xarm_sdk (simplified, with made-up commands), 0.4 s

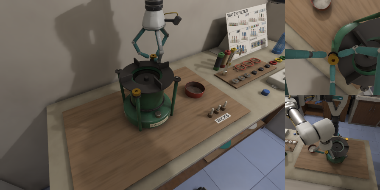R 639 -14 1003, 0 0 -100, -30 95 0, 33, tips 0 -23 167, 20 11 168, -20 12 167. Camera 182 271 1322, 65 -32 -69, -48 -88 -5
arm.set_servo_cartesian([638.8, -14.5, 1002.8, 179.9, 0.1, -162.3])
arm.set_gripper_position(161)
arm.move_thumb(0.0, -23.2, 167.2)
arm.move_index(20.2, 10.9, 167.7)
arm.move_middle(-19.7, 11.5, 167.3)

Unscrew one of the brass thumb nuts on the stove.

arm.set_servo_cartesian([637.8, -14.6, 1003.0, 179.9, 0.0, -208.7])
arm.move_thumb(0.0, -23.2, 167.1)
arm.move_index(20.1, 10.9, 167.8)
arm.move_middle(-19.9, 11.7, 167.4)
